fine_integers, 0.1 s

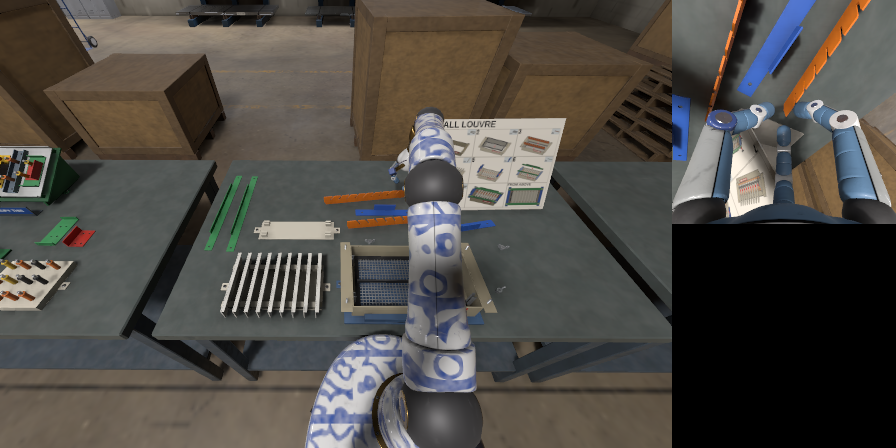R 715 -83 975, 21 3 -98, 97 13 21, 26, tips 0 -21 147, 18 11 146, -18 10 146. Base. Head 0 49. Camera 18 152 1546, 66 0 -75, 0 -100 0
71486,-8279,97508,19665,22568,2462,2582,0,-2084,14681,1823,1063,14644,-1812,1017,14645,0,0,0,18,8504

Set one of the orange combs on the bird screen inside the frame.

71482,-8343,97500,19669,22573,2477,2581,0,-2138,14684,1861,1065,14649,-1823,1016,14641,356,2628,-14,25,8504
